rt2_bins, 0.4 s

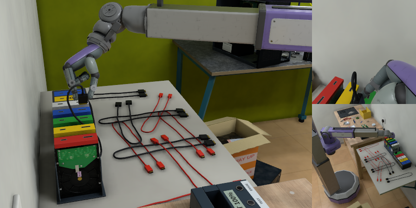R 678 -470 229, 14 51 -85, 96 -28 0, 3, tips 15 31 122, 15 65 123, 7 33 71, -8 29 64, -17 31 57. Base. Camera 1004 318 604, -52 -74 -43, -82 57 2

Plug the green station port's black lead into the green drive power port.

0 128 128 105 128 128 128 255 128 128 128 128 128 128 128 128 128 128 128 128 128 128 128 128 128 128
